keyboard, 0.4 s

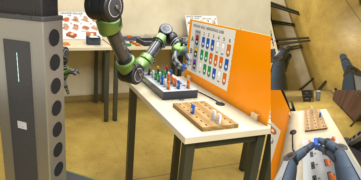R 261 354 1495, 9 62 -78, -98 -10 -19, 5, tips 0 -11 145, 12 11 146, -12 11 146. L -371 563 1813, 27 69 67, -26 72 -64, 126, tips 0 75 145, 12 -74 147, -12 -74 147. Base. Camera 1263, 2 31 95, 100 -5 0

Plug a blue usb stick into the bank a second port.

R> a14 r8 w84 x5
